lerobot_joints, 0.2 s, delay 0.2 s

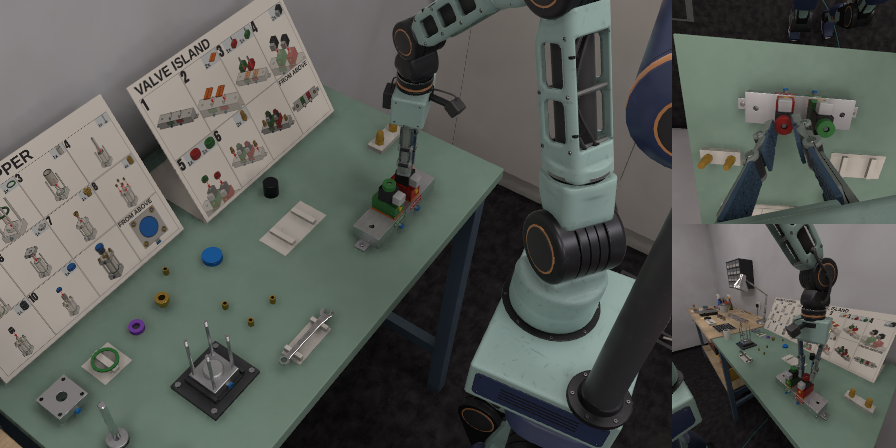R joints 43 19 12 120 -6 42 141, 371 -223 118, 0 0 -100, -20 98 0, 24. Torso joints 430. Base. Camera 8 765 1115, 31 -59 -75, -89 -46 0
{"j1.pos": 43.5, "j2.pos": 18.8, "j3.pos": 11.8, "j4.pos": 119.5, "j5.pos": -5.7, "j6.pos": 41.9, "j7.pos": 140.7, "grip.pos": 17, "t1.pos": 429.6, "forward.pos": 0.0, "left.pos": 0.0, "turn_left.pos": 0.0}

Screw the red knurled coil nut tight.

{"j1.pos": 43.4, "j2.pos": 18.8, "j3.pos": 11.8, "j4.pos": 119.5, "j5.pos": -5.7, "j6.pos": 41.9, "j7.pos": 140.7, "grip.pos": 28, "t1.pos": 429.7, "forward.pos": -0.1, "left.pos": 0.0, "turn_left.pos": 0.0}
